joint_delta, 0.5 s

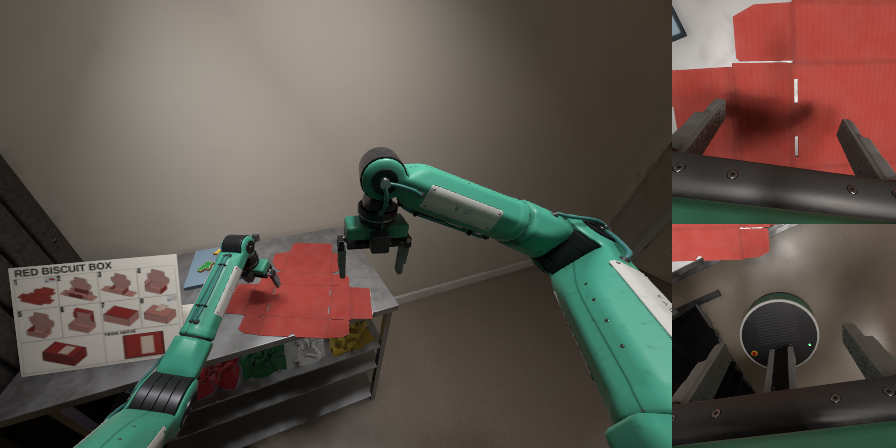R joints 90 34 -68 114 -81 110 -99, 487 -121 1214, 0 0 -100, 0 -100 0, 110. L joints 44 9 -17 71 25 -96 -4, 757 192 935, 24 -15 -96, -34 -94 6, 110. Torso joints 729. Base. Camera 145 -11 1543, 85 -9 -52, -11 -99 0

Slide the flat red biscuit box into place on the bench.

R501498500502501500504500 L498502501505501498500500 B552389596
